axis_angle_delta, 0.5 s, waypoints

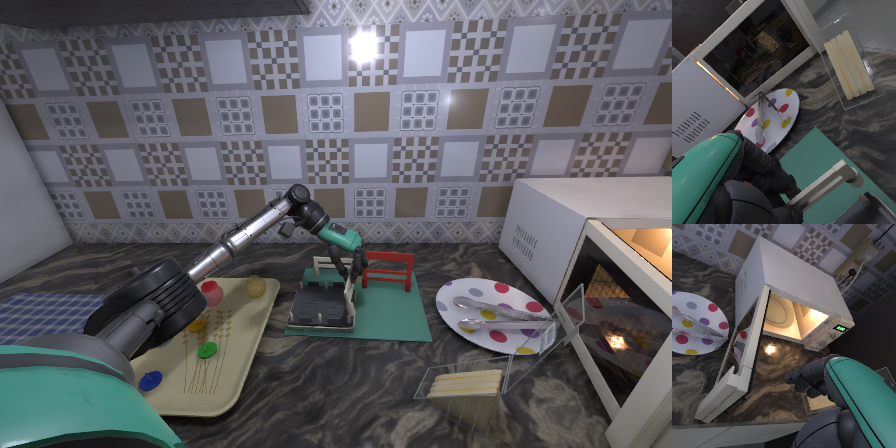R 428 -204 396, 0 0 -100, 100 0 0, 96, tips 15 -12 123, 21 106 124, 4 106 125, -13 107 122, -28 104 102. L 567 341 119, 5 -14 -99, -33 93 -15, 0, tips 16 -37 125, 24 -52 125, 4 -51 124, -13 -50 122, -28 -49 110. Base. Head 34 23. Camera 102 52 516, 74 52 -43, 56 -83 -3

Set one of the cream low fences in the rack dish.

right position: 0.0 0.0 0.0
left position: 0.8 0.5 -0.4; rotation: 0.78 0.21 0.59 17.8; thumb: -0.1 -3.1 -1.4; index: -0.5 1.6 -0.8; middle: 0.1 0.7 -0.4; ring: 0.1 0.5 -0.2; little: 0.0 0.0 0.0
